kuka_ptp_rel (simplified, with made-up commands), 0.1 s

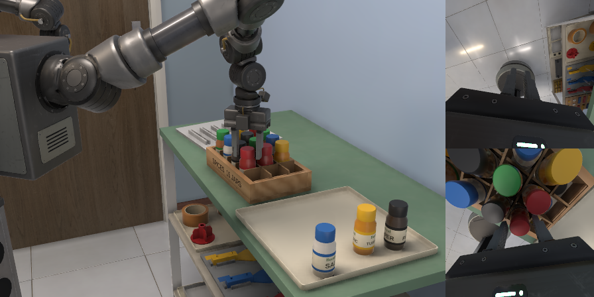R joints -27 124 3 120 -51 13 135, 380 -502 882, 0 0 -100, -2 -100 0, 51. L joints 116 21 -115 102 -70 21 0, 526 168 932, 0 0 -100, 19 -98 0, 16. Torso joints 640. Base. Camera -790 -868 1375, 87 32 -36, 34 -94 -2

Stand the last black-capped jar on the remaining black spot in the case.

R: PTP_REL {A1 0.42, A2 0.08, A3 -0.07, A4 0.12, A5 -0.18, A6 0.22, A7 0.05}
L: PTP_REL {A1 0.02, A2 0.05, A3 0.02, A4 0.10, A5 0.00, A6 -0.03, A7 0.04}
